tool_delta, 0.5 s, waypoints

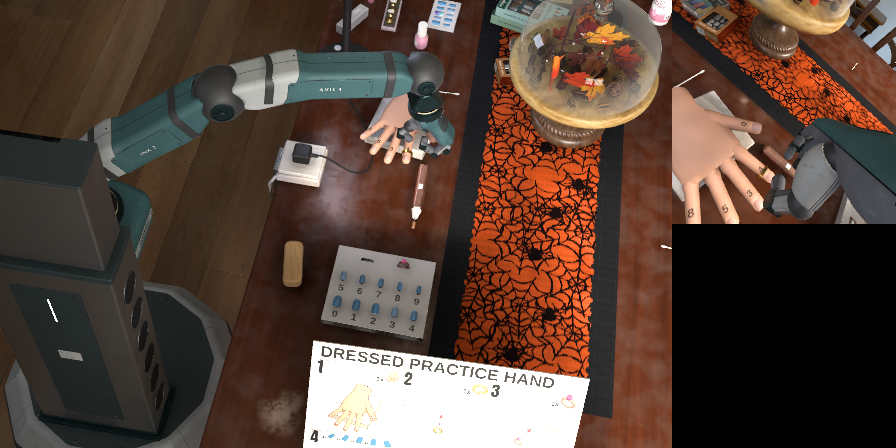R 191 1515 1268, -45 88 15, 87 47 -16, 15, tips 18 25 106, 17 68 108, 6 43 74. Base. Camera 1615, 2 81 58, 100 -2 0

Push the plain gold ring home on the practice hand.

R500500500500500500553t500464517i498537516m500500500 B500500500
